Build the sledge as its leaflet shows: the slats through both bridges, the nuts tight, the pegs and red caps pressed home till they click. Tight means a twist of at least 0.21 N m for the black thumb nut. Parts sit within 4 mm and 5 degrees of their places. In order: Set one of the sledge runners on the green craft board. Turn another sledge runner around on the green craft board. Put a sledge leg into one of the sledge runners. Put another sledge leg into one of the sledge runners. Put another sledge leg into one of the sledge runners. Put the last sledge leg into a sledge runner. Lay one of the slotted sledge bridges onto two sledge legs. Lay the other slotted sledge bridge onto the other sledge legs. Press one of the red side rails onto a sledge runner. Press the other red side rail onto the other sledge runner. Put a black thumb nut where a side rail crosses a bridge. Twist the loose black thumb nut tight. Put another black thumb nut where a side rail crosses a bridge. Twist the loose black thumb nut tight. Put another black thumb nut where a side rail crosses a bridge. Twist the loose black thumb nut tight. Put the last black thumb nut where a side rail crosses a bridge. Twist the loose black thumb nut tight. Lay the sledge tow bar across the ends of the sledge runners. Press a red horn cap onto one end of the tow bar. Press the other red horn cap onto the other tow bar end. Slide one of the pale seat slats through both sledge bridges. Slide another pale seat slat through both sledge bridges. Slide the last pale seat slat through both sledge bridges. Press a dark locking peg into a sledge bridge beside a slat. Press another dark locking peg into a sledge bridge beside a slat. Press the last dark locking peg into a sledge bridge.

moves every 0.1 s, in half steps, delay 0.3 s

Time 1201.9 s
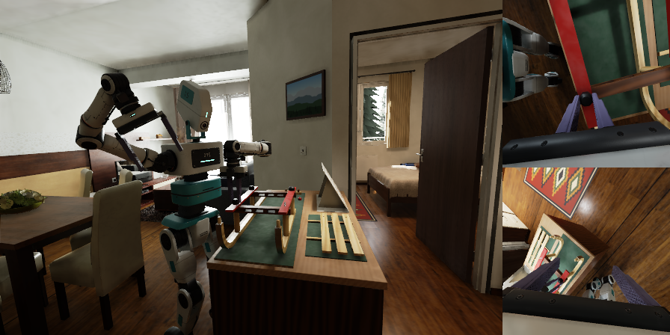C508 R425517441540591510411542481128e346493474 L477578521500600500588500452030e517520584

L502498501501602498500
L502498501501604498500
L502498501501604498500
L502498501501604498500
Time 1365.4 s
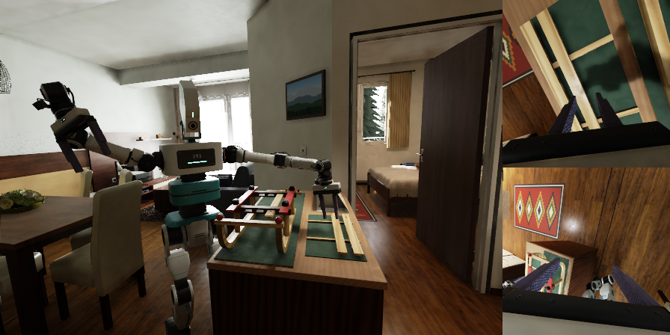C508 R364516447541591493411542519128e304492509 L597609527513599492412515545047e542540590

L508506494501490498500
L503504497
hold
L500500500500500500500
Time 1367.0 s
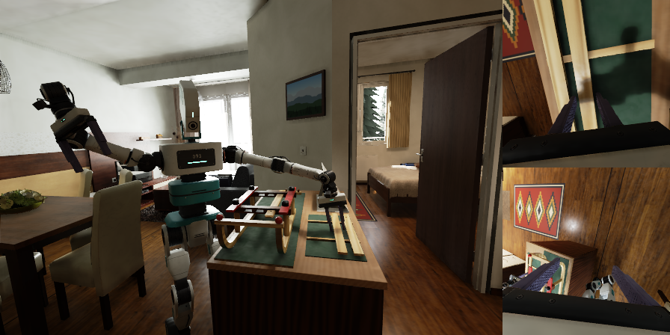C508 R364516447541591493411542519128e304492509 L601621523517598495405518526047e538544580

L500508500
L500510500
L500510500
L500508500
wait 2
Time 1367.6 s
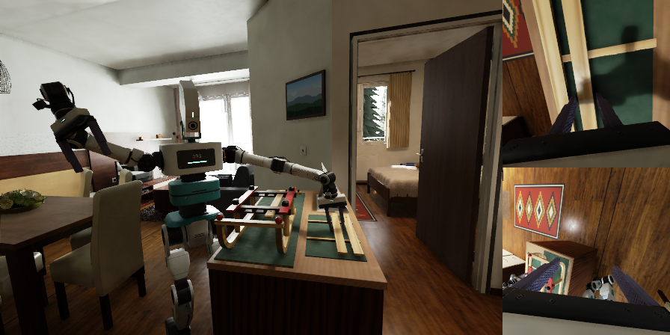C508 R364517447541591493411542519128e304492509 L601622523517598495405518526047e538544579

L489506501503500505500
L477504505505500512500
L464500507505500516500
L463496511505500518500
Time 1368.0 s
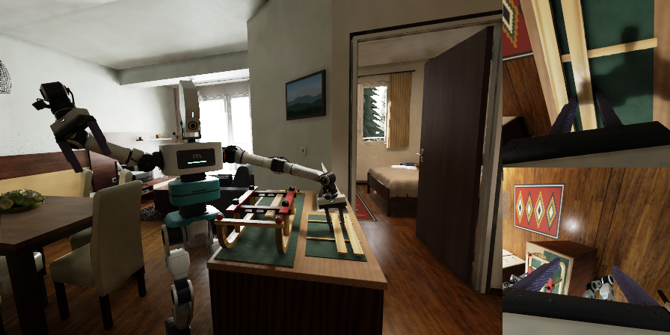C508 R363517447541591493411542519128e304492509 L601623523517598495405518526047e538544579

L465496510505500516500
L473496506505500512500
L485498501502500507500
hold
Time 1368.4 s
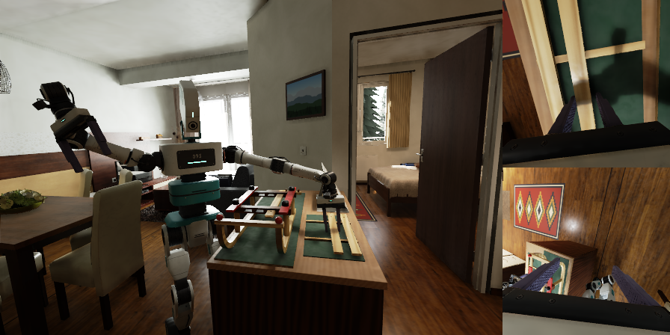C508 R364516447541591493411542519128e304492509 L594623525504600499404504526047e536544576

hold
L500500500500500500460
L500500500500500500460
L499500502500500500460
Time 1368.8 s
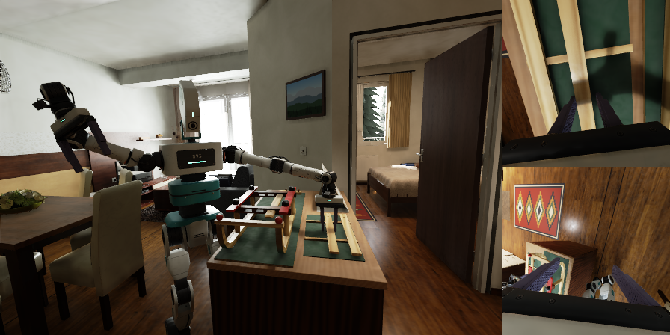C508 R364516447541591493411542519128e304492509 L591622525500600500404500527048e536543575

hold
L502500501500500500464
hold
hold
hold
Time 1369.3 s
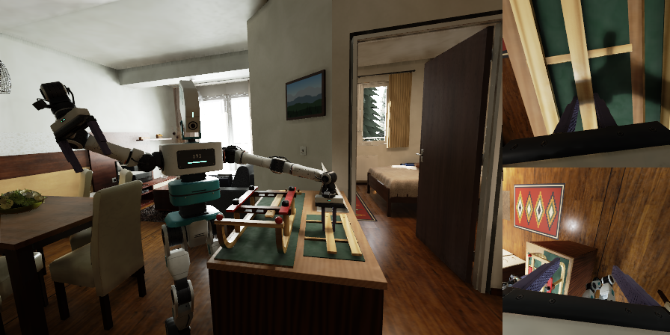C508 R364516447541591493411542519128e304492509 L591622526500600500404500527035e536544576

L499472504500504500500
L497442510500510500500
L492414518500518500500
L488400525499526502500
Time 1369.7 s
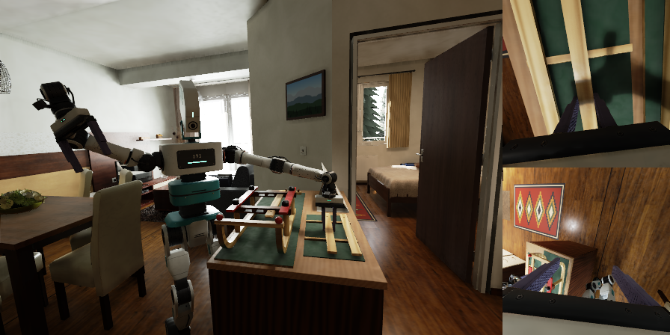C508 R364517447541591493411542519128e304492509 L591622526500600500404500527035e536543575

L486394529499530502500
L486394531499530502500
L486394531500532500500
L486394531502532501500
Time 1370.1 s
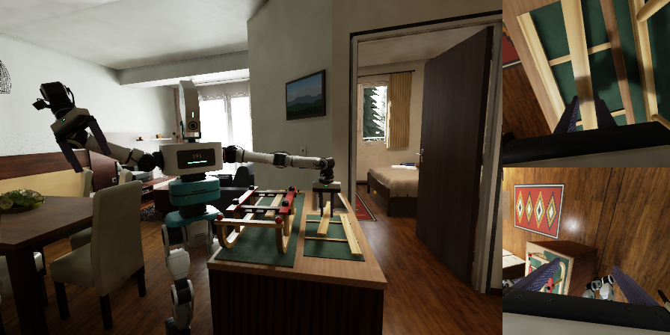C508 R364516447541591493411542519128e304492509 L590602530501600500409500542035e542538587

L488402532501530503500
L488414530499530502500
L486442531500532500500
L485470533502536501500
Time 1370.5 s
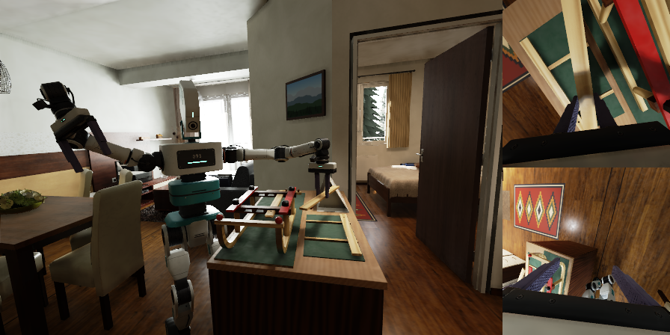C508 R364516447541591493411542519128e304492509 L587579537501600500422500563035e544530596

L485490535502536501500
L487498536500536500500
L486500537499538502500
L484500537499538502500
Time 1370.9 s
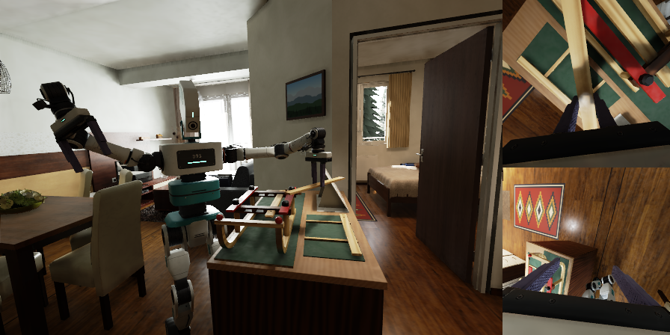C508 R364517447541591493411542519128e304492509 L584568544501600500441500581035e545525603

L484500537500536500500
L484500537500536500500
L485500535501538503500
L485500535502538501500
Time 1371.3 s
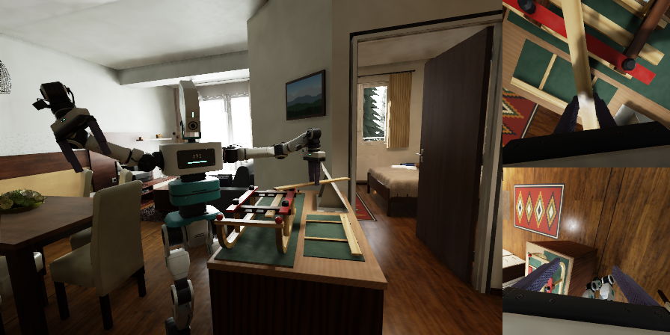C508 R364516447541591493411542519128e304492509 L581568552501600500467501594035e545526613

L484500537500536500500
L486498537500536500500
L486498537499538502500
L484500537501538503500
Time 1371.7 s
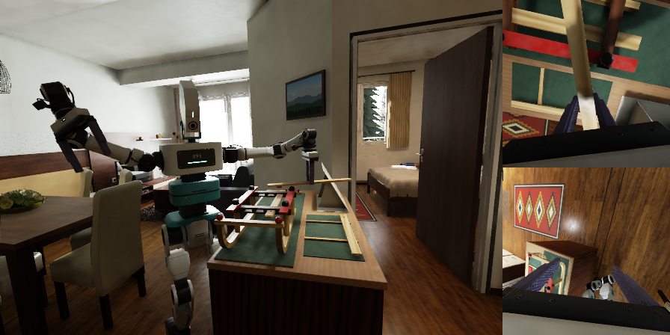C508 R364517447541591493411542519128e304492509 L577569561501600500499500600035e543527624

L485500535502536501500
L485500533500534500500
L491500520500520500500
hold
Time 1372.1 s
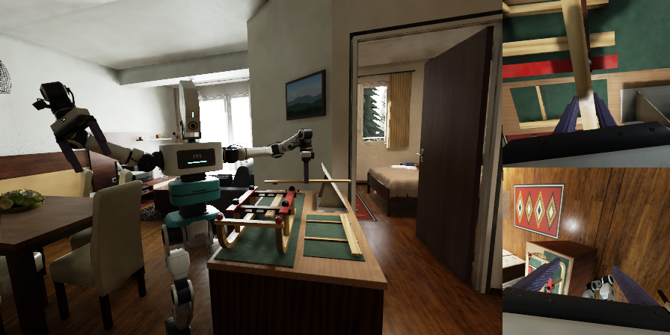C508 R364516447541591493411542519128e304492509 L574569569501600500525500597035e541526631

L500500500
hold
L499498504500504500500
L493498517500516500500
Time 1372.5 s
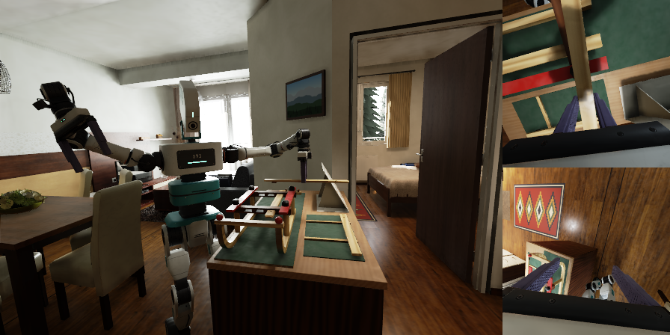C508 R364516447541591493411542519128e304492509 L572569572501600500537500593035e539526636

L486500529500530500500
L485500535500536500500
L486498537499538502500
L486498537499538502500
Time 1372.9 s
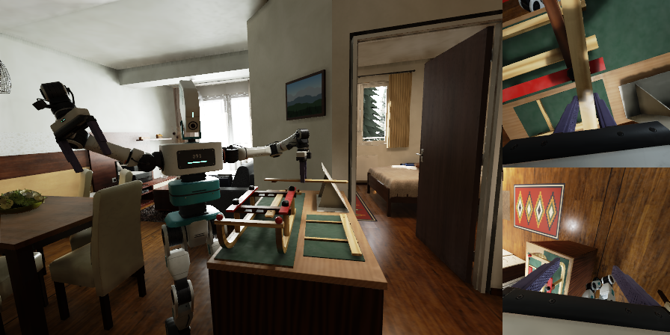C508 R364517447541591493411542519128e304492509 L571569575501600500545500589035e539526637

L485500535500536500500
L485500535502536501500
L484500537502538501500e481502532
L484500537500538500500e476502534
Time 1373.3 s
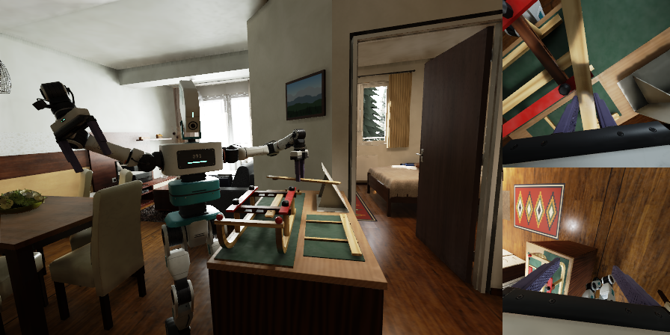C508 R364516447541591493411542519128e304492509 L568569583501600499569500572035e535524645

L486498537499536502500e477502533
L486498537501536503500e478502529
L485500535500536500500
L485500535500538500500
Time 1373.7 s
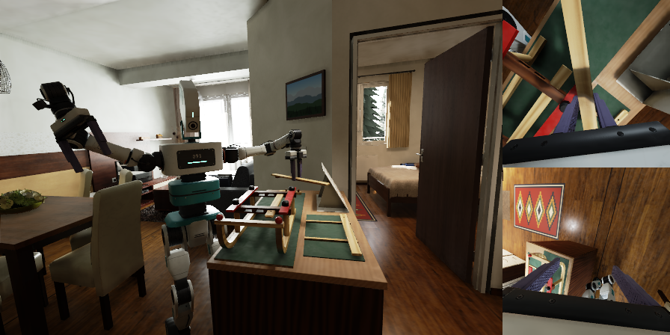C508 R364516447541591493411542519128e304492509 L565569591501600499587500549035e530524653

L484498537500538500500e469486532
L484500537502536501500e467474531
L484500537502536501500e462466532
L487498536500538500500e461472531
